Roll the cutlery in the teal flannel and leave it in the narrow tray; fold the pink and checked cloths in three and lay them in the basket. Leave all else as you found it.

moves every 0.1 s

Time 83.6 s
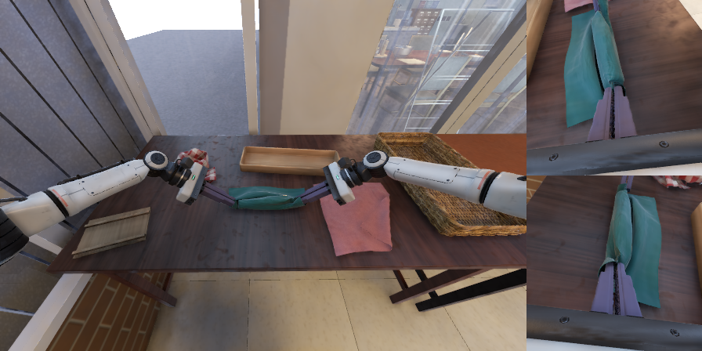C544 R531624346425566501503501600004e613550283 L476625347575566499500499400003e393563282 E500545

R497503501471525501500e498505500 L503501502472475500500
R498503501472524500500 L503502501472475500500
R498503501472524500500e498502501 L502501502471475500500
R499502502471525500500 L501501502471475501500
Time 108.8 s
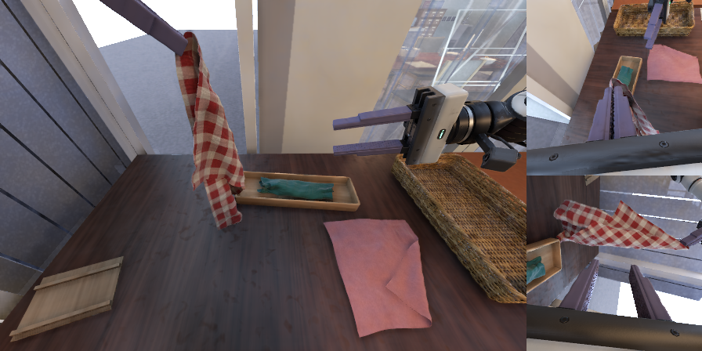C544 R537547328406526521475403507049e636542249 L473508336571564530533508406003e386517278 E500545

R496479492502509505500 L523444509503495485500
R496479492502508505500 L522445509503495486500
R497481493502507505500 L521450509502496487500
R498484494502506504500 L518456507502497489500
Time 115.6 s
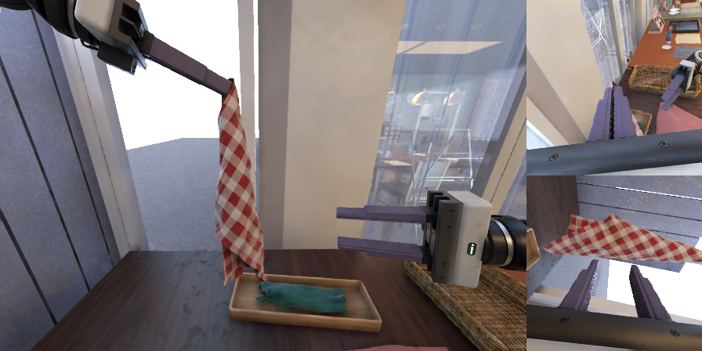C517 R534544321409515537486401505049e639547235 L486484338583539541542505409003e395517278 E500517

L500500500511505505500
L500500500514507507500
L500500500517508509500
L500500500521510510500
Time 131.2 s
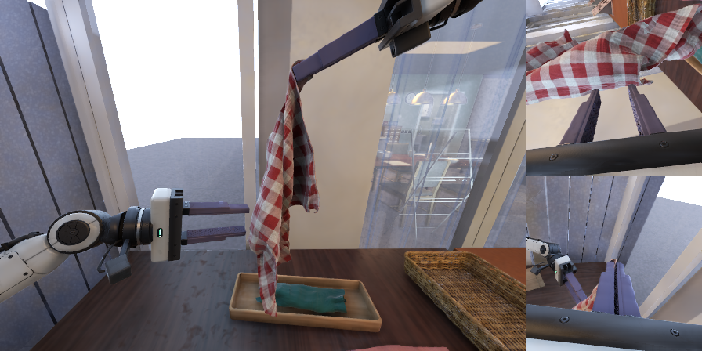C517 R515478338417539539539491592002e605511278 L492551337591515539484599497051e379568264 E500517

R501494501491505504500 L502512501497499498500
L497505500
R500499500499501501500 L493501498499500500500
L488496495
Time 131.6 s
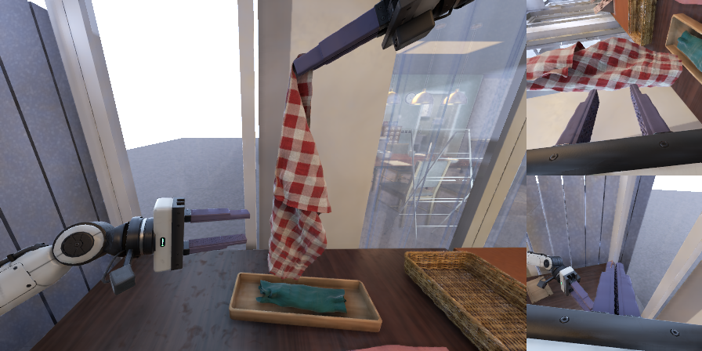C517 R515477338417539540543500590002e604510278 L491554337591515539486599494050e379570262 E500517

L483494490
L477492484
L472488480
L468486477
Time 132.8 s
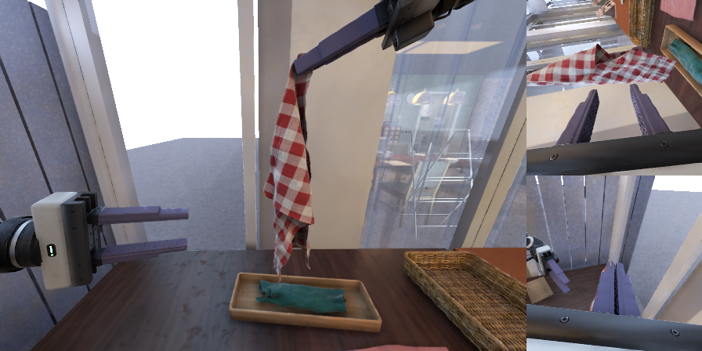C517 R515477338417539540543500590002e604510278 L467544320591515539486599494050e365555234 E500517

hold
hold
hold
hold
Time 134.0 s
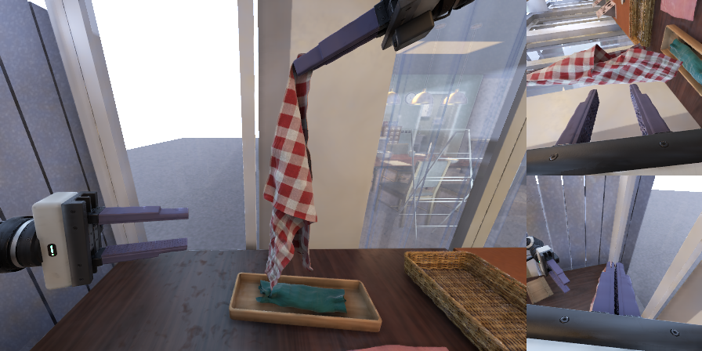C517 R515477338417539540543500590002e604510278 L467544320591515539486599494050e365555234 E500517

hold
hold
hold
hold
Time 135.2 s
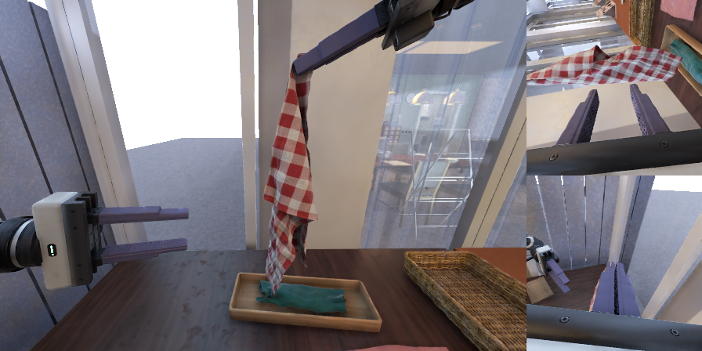C517 R515477338417539540543500590002e604510278 L467544320591515539486599494050e365555234 E500517

hold
hold
hold
hold
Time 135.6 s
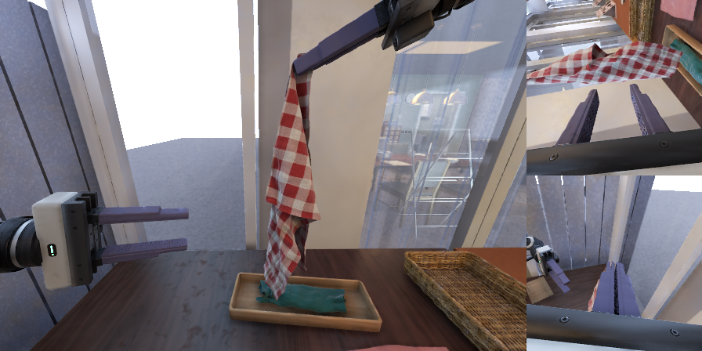C517 R515477338417539540543500590002e604510278 L467544320591515539486599494050e365555234 E500517

hold
hold
hold
hold
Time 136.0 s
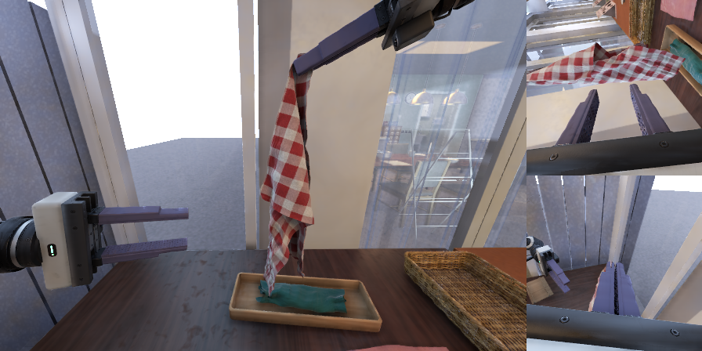C517 R515477338417539540543500590002e604510278 L467544320591515539486599494050e365555234 E500517

hold
hold
hold
hold
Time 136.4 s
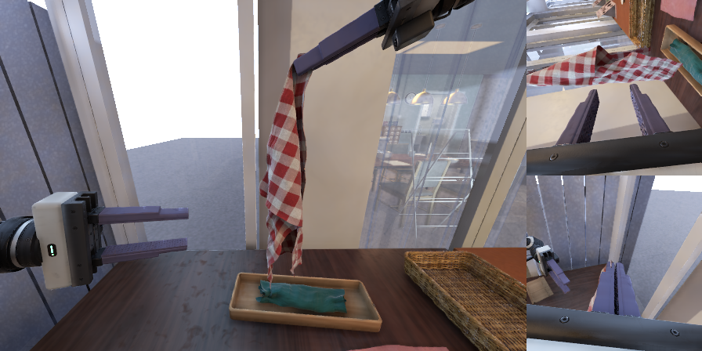C517 R515477338417539540543500590002e604510278 L467544320591515539486599494050e365555234 E500517

hold
hold
hold
hold
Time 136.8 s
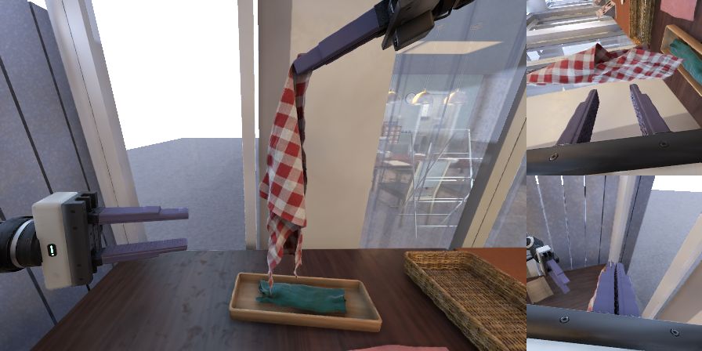C517 R515477338417539540543500590002e604510278 L467544320591515539486599494050e365555234 E500517

hold
hold
hold
hold
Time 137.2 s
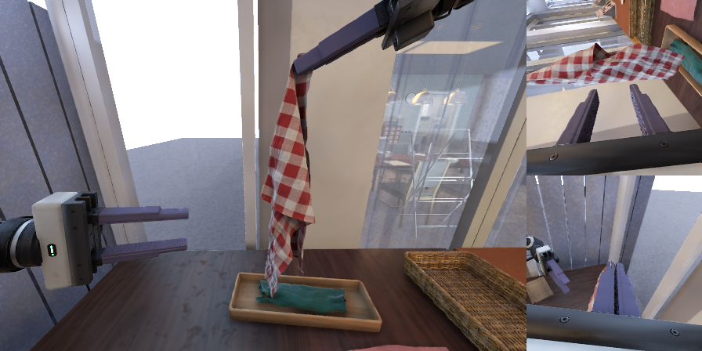C517 R515477338417539540543500590002e604510278 L467544320591515539486599494050e365555234 E500517

hold
hold
hold
hold
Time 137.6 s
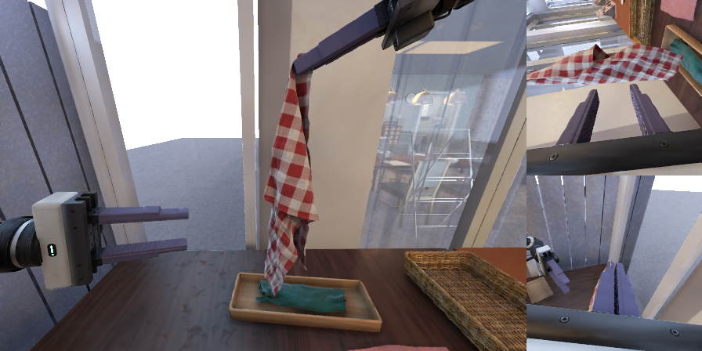C517 R515477338417539540543500590002e604510278 L467544320591515539486599494050e365555234 E500517

hold
hold
hold
hold
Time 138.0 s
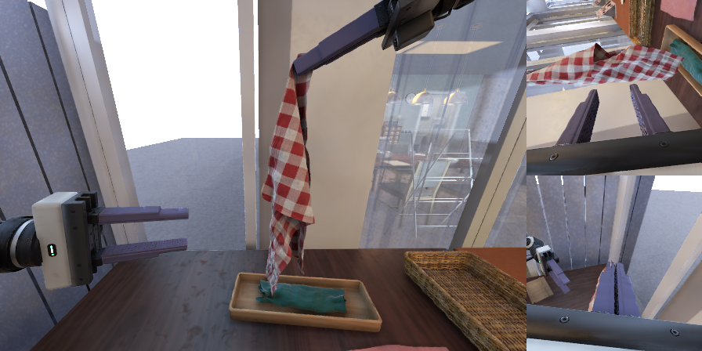C517 R515477338417539540543500590002e604510278 L467544320591515539486599494050e365555234 E500517

hold
hold
hold
hold
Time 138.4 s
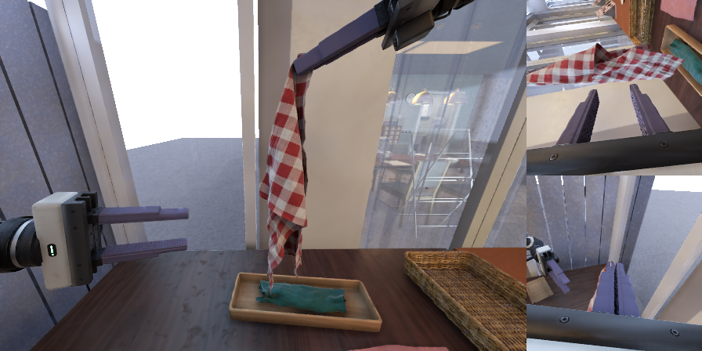C517 R515477338417539540543500590002e604510278 L467544320591515539486599494050e365555234 E500517

hold
hold
hold
hold
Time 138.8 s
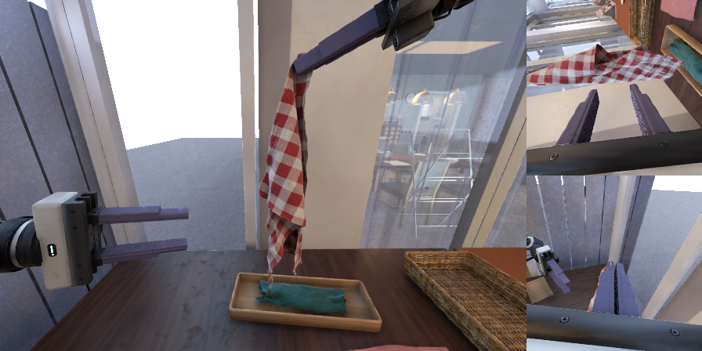C517 R515477338417539540543500590002e604510278 L467544320591515539486599494050e365555234 E500517

hold
hold
hold
hold
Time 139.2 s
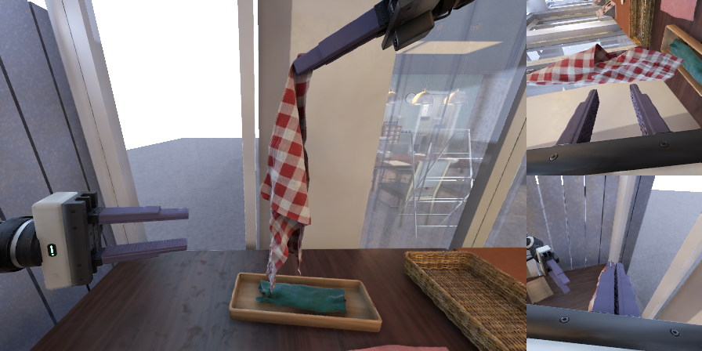C517 R515477338417539540543500590002e604510278 L467544320591515539486599494050e365555234 E500517

hold
hold
hold
hold
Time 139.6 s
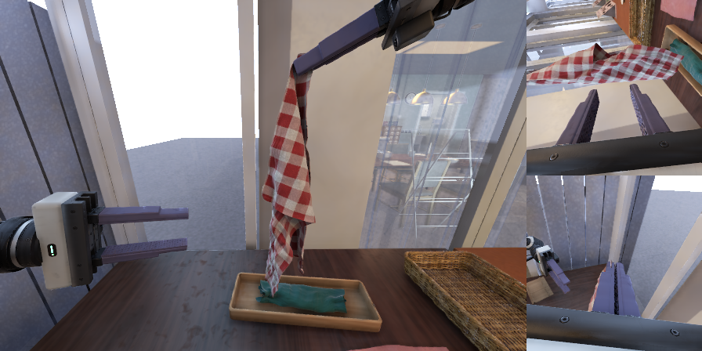C517 R515477338417539540543500590002e604510278 L467544320591515539486599494050e365555234 E500517

hold
hold
L502499501503502501500
L504498502507505502500
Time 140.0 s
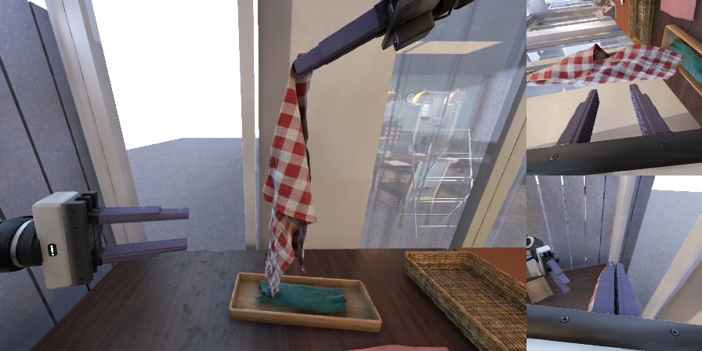C517 R515477338417539540543500590002e604510278 L467544320591515538486599496050e365556235 E500517

L507496504512508503500
L510494505517511503500
L513493507520514504500e518525538
L514492508523516506500
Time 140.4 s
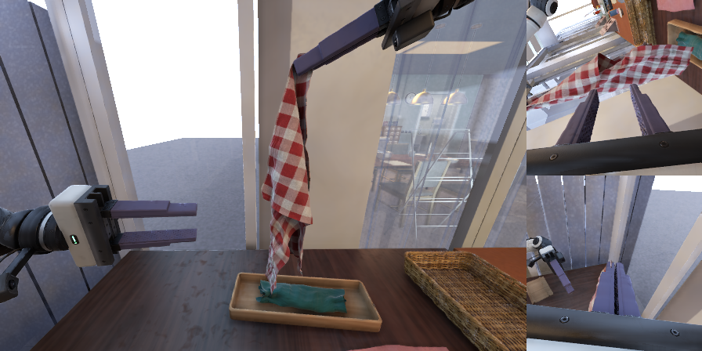C517 R515477338417539540543500590002e604510278 L471542322596512526482596522050e371567247 E500517

R501500500 L514491508524516506500
L515491507524516505500
L515491507525516505500
L515491508526514505500
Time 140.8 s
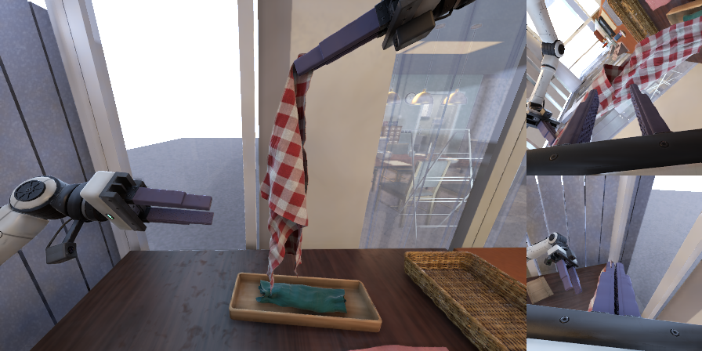C517 R516477338417539540543500590002e604510278 L478538326599514507485579559050e383572267 E500517

L515491508526512503500
L515491508527511501500
L515491508528510500500
L516491508528509500500e521493520
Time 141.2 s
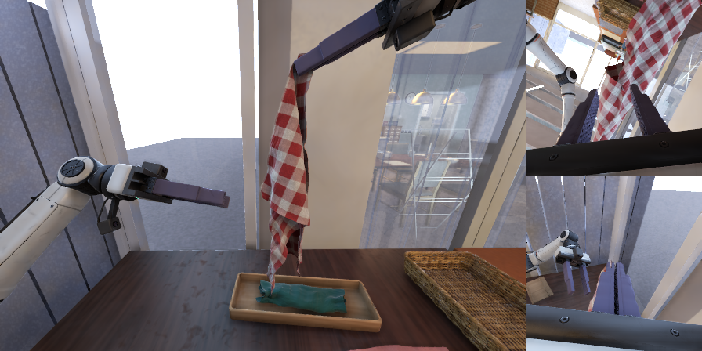C517 R516477338417539540543500590002e604510278 L484534329598517495496548588050e394571279 E500517

L516491508528509499500e520492518
L516491508527508499500
L517493507523507499500
L519495504518506499500
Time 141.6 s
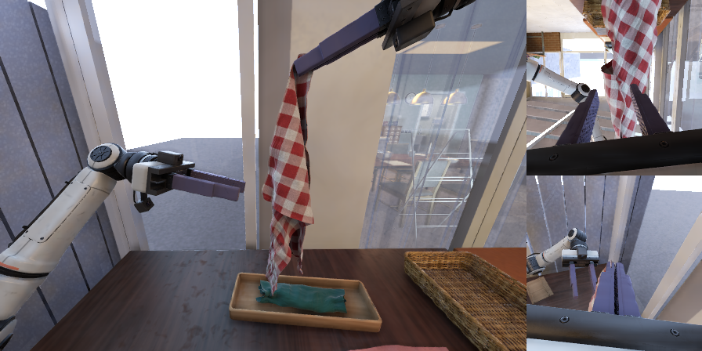C517 R516477338417539540543500590002e604510278 L491530332598519490508511599050e403567287 E500517

L521500501511503500500
L523502499505501500500
L522503498
L519504498
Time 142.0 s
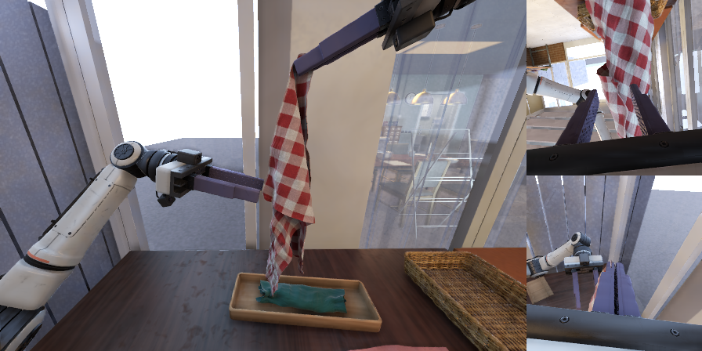C517 R516477338417539540543500590002e604510278 L501531332597520488512500599050e409567290 E500517

L514504499
L509502499500500500460
L505501499500500500460
L503501499500500500460
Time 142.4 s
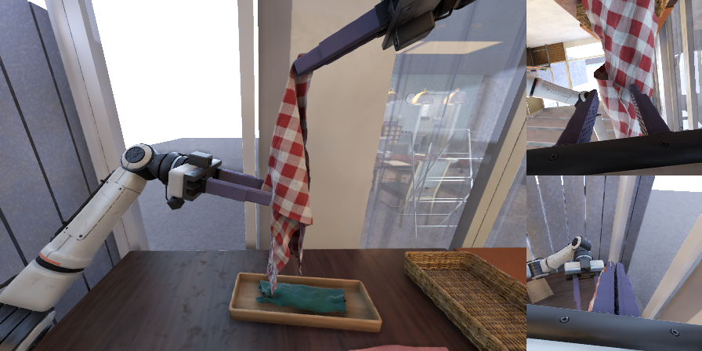C517 R516477338417539540543500590002e604510278 L506532332597520488512500599050e411568291 E500517

L502501500
hold
L500500500500500500468
hold
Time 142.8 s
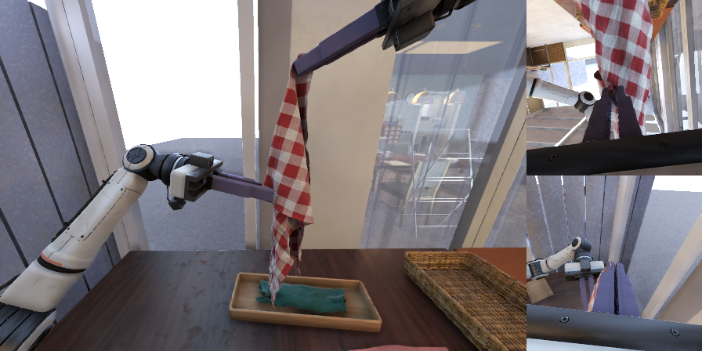C517 R516477338417539540543500590002e604510278 L506532332597520488512500599010e411568291 E500517

hold
hold
hold
hold
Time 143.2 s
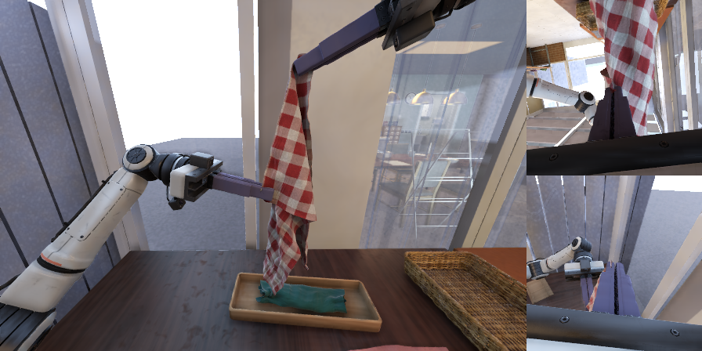C517 R516477338417539540543500590002e604510278 L506532332597520488512500599002e411568291 E500517

hold
hold
hold
hold
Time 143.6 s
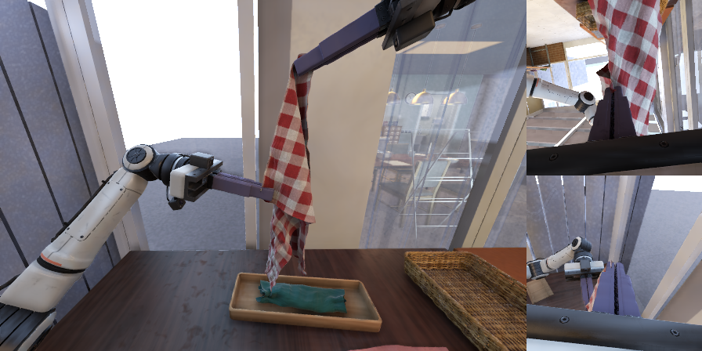C517 R516477338417539540543500590002e604510278 L506532332597520488512500599002e411568291 E500517

hold
hold
hold
hold
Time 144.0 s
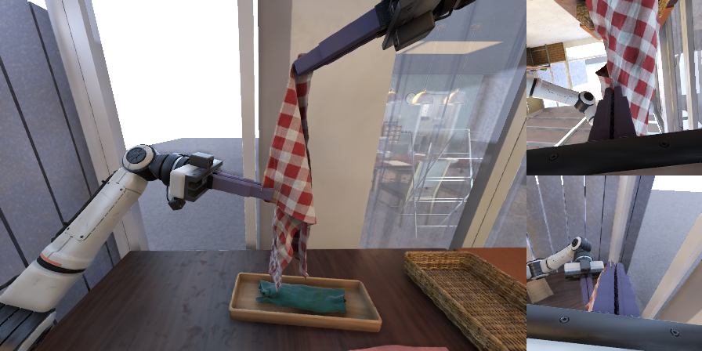C517 R516477338417539540543500590002e604510278 L506532332597520488512500599002e411568291 E500517

hold
hold
hold
hold
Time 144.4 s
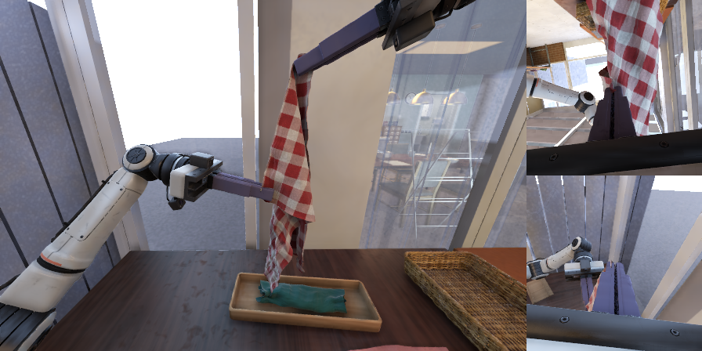C517 R516477338417539540543500590002e604510278 L506532332597520488512500599002e411568291 E500517

B499500500
B494500500
B482500500
B466500500
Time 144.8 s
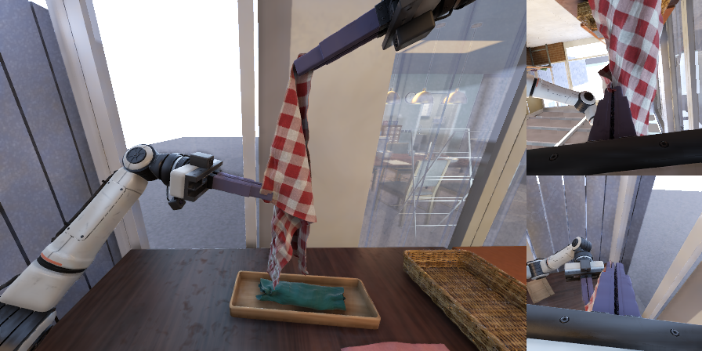C517 R516477338417539540543500590002e604510276 L506532332597520488512501599002e411568289 E500517

B453500500
B446500500
B445500500
B450500500
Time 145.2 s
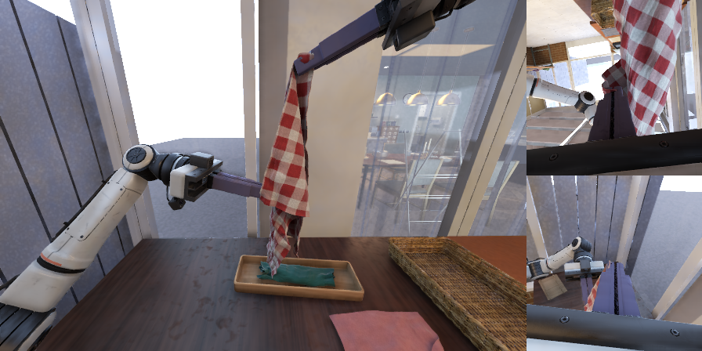C517 R516477338417539540543500590002e604510275 L506532332597520488512500599002e411568288 E500517

B460500500
B475500500
L500501503500500500500 B491500500
hold
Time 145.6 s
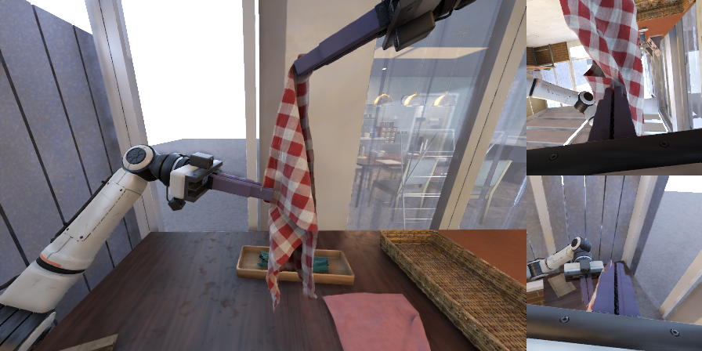C516 R516477338417539540543500590002e604510278 L506532332597520489511500599002e411568292 E500517

hold
hold
hold
hold
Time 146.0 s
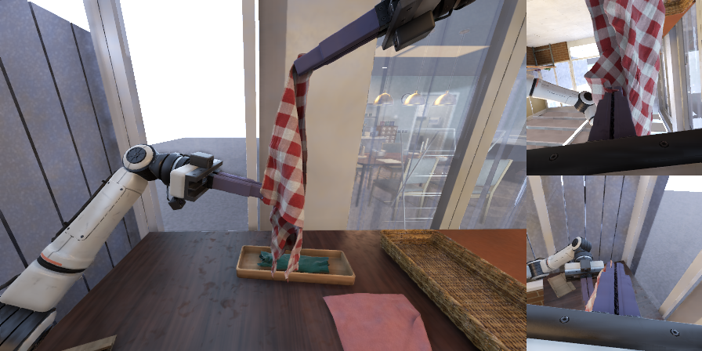C517 R516477338417539540543500590002e604510278 L506532332597520489512500599002e411568291 E500517

hold
hold
E500504
E500523
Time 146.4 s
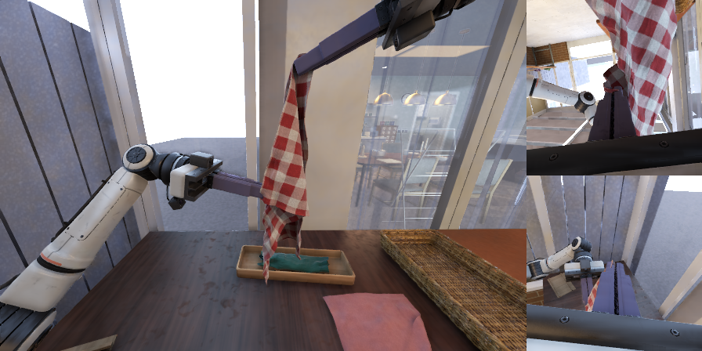C517 R516477338417539540543500590002e604510278 L506532332597520489512500599002e411568291 E500517

E500551
E500576
E500582
E500565
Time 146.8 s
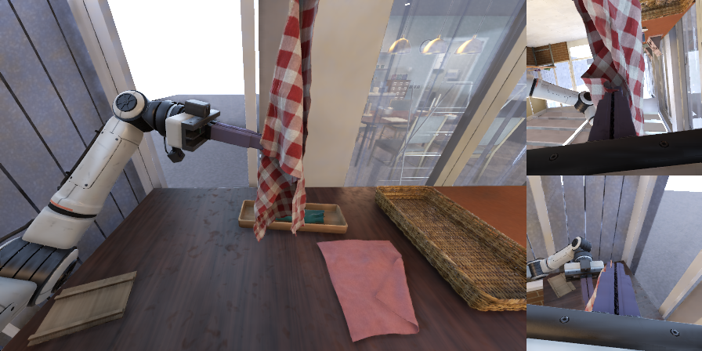C529 R516472339417539540544500590002e605505278 L507527333597520488512500599002e412563292 E500530

hold
hold
hold
hold
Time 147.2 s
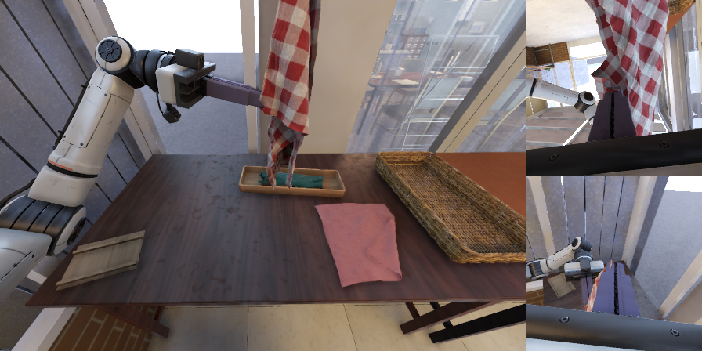C539 R516469340417539541544500590002e605502279 L507524335597520488513500599002e412560294 E500540

hold
hold
hold
hold
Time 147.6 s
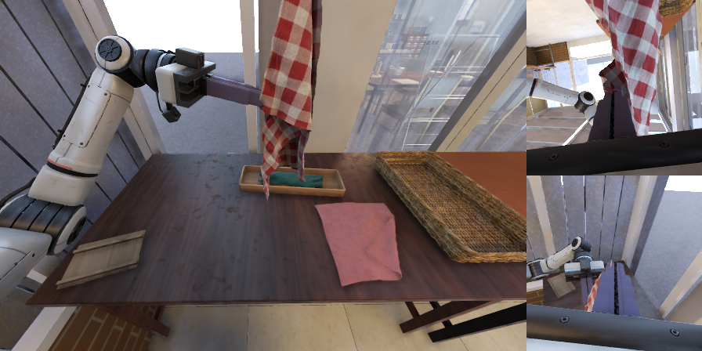C539 R516469340417539541544500590002e605501279 L507524335597520488513500599002e412560294 E500540

hold
R502505498500498499500 L494502498500500504500
R505511495499497498500 L486504496501499508500
R509520492498494497500 L475506494502498514500
